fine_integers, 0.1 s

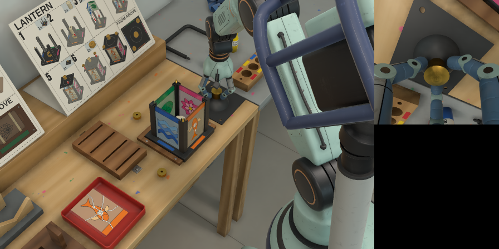R 322 -394 49, 0 0 -100, 96 -29 0, 32, tips 0 -23 147, 22 13 146, -20 12 147. Base. Camera 59 656 1099, 22 -63 -74, -94 -33 0
32168,-39418,4887,25271,18646,-61,3174,0,-2286,14685,2159,1274,14639,-2047,1192,14686,0,0,0

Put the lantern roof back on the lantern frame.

32168,-39417,4888,25272,18646,-61,2186,0,-1686,14685,1759,1074,14639,-1547,892,14686,-2,2,0
